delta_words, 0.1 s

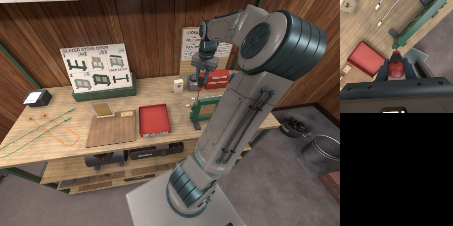R 158 425 579, 1 100 0, 85 -1 -53, 31. Base. Head -28 50. Camera 777, 0 77 64, 100 0 0

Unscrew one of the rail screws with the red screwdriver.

R down 4 ccw 29 close 10
